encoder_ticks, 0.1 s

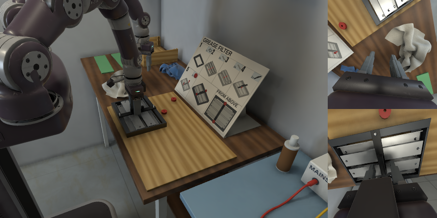R joints -40 57 18 85 0 21 41, 384 86 54, 0 0 -100, -1 -100 0, 44. L joints 12 44 22 81 0 33 36, 500 281 140, 0 0 -100, -74 67 0, 44. Torso joints 801. Base. Camera 140 -712 613, 35 75 -56, 91 -43 0
1589,2698,2248,3012,2047,2285,2513,44,2182,2544,2304,2965,2049,2424,2456,44,801,0,0,2048

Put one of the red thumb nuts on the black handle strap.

1588,2688,2249,3019,2047,2286,2513,44,2177,2549,2301,2960,2050,2428,2455,44,801,0,0,2048
